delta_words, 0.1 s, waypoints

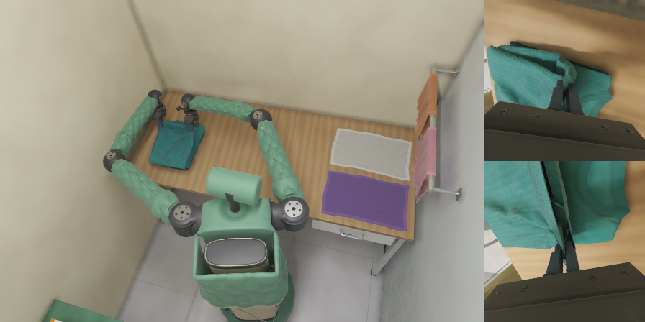R -479 1756 1373, -7 97 -25, 24 26 94, 7. L -685 1755 1425, -6 97 -25, 24 26 94, 8. Base. Camera 2698, -8 84 54, 100 10 0

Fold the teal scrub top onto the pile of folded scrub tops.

R right 8 down 29 away 29 tipnear 1 close 2 L right 8 down 30 away 29 tipaway 3 close 3 B500500500
